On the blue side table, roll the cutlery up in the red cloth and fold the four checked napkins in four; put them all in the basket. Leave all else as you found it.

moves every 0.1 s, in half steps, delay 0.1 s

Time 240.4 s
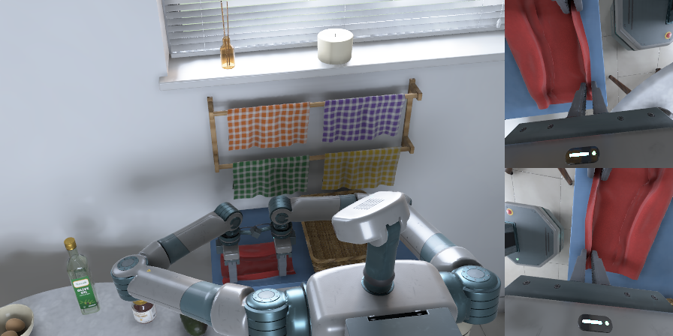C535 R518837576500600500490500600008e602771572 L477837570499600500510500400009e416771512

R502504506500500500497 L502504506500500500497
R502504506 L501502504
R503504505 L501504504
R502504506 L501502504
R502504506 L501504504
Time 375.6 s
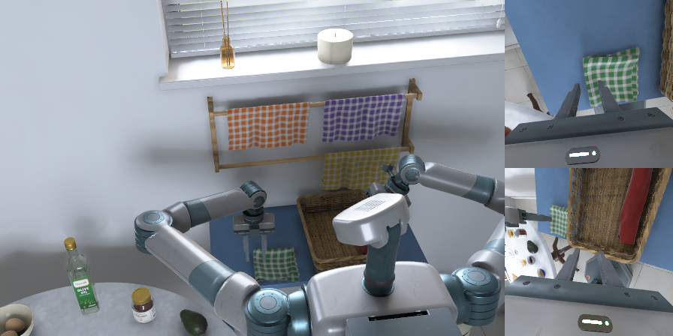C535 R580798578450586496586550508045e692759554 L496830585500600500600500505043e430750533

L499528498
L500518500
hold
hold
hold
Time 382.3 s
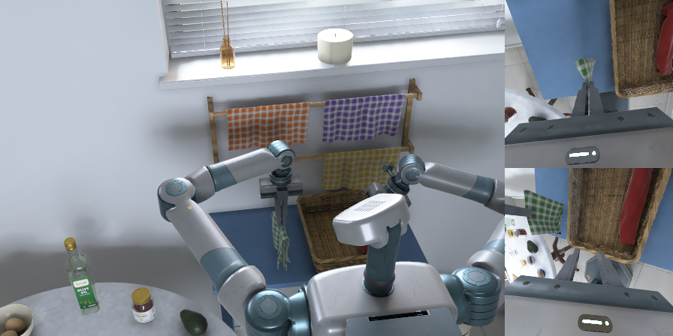C535 R580798578450586496586550508045e692759554 L518797590499600499600501510004e447732545

hold
hold
hold
hold
hold
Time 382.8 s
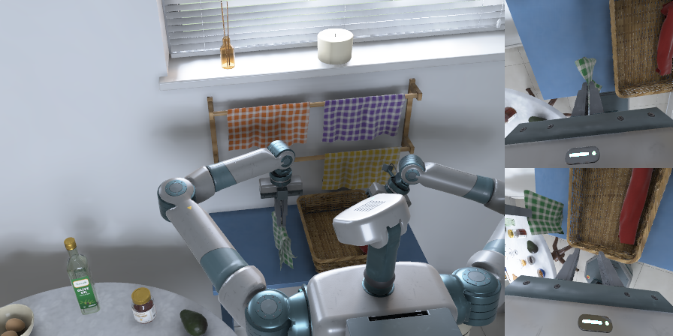C535 R580798578450586496586550508045e692759554 L518797590499600500600501510004e447732545

hold
hold
hold
hold
hold
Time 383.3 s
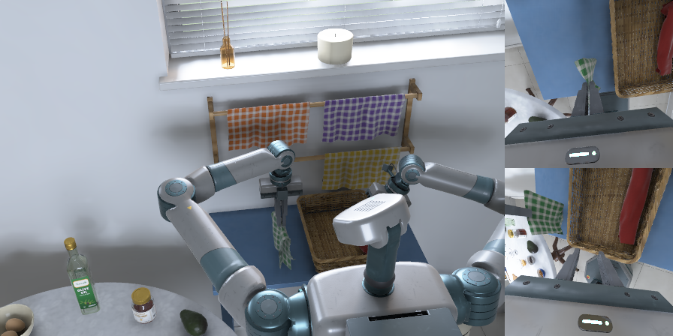C535 R580798578450586496586550508045e692759554 L518797590499600500600501510004e447732545

hold
hold
hold
hold
hold
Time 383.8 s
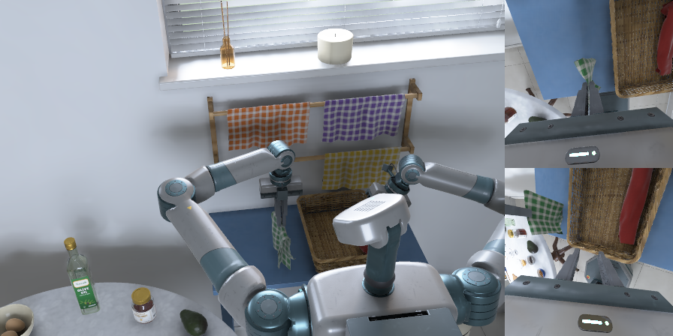C535 R580798578450586496586550508045e692759554 L518797590499600500600501510004e447732545

hold
hold
hold
hold
hold
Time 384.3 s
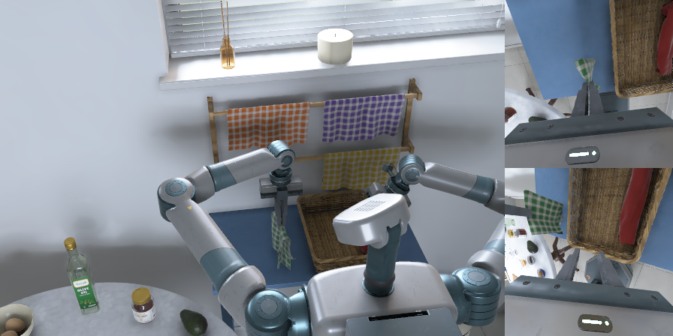C535 R580798578450586496586550508045e692759554 L518797590499600500600501510004e447732545

hold
hold
hold
hold
hold
R506496498504498493500 L502496499
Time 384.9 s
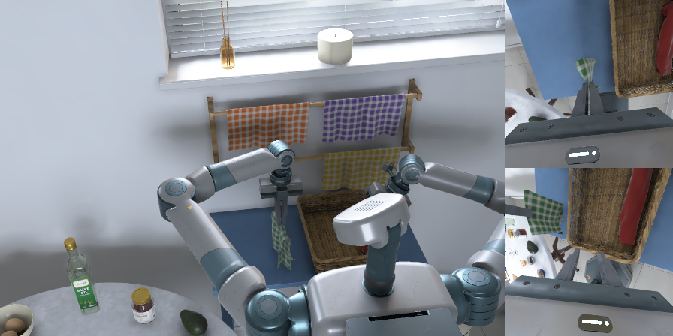C535 R580798578450586496586550508045e692759554 L518797590499600500600501510004e447732545

R515494500508496485497 L507494502
R527490501514494474500 L512492505501500502500
R537488500516494467500 L516490506
R546486502519494464500 L522490506501500504500
R551488503519492462500 L525492508501500504500
